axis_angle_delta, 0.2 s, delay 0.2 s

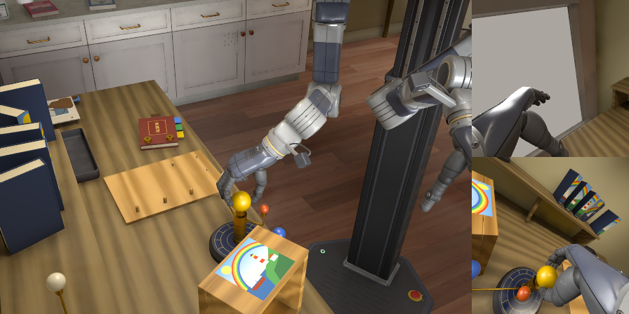R 497 -186 154, 9 -9 -99, 70 -70 13, 39, tips 15 18 124, 24 72 125, 6 73 125, -9 41 58, -21 40 53. L 582 242 388, 52 -5 -85, -58 -76 -31, 96, tips 15 12 123, 21 -106 124, 4 -106 125, -13 -107 122, -28 -104 102. Base. Camera 1170 271 847, -67 -47 -58, -58 82 1

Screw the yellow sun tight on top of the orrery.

right position: 0.1 0.1 0.1; rotation: -0.03 0.04 1.00 10.8; gripper: 4.8; thumb: 0.0 -0.5 0.0; index: 0.0 0.5 0.0; middle: 0.0 0.5 0.0; ring: 0.0 0.0 0.0; little: 0.0 0.0 0.1
left position: 0.0 0.1 0.0
base: 0.0 0.0 0.0
